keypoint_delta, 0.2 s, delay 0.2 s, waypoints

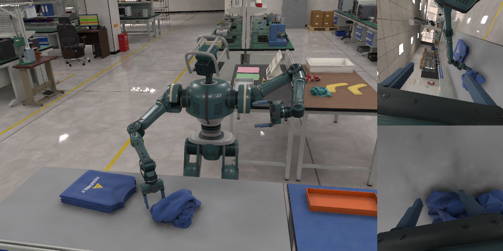R -217 1049 1362, 12 97 -22, 91 -1 41, 80. L 314 636 1517, -99 11 8, 11 99 -2, 110. Base. Camera 1875, -2 41 91, 100 4 0

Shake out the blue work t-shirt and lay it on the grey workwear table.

R501516501498499498498501498 L500501500 B499500500
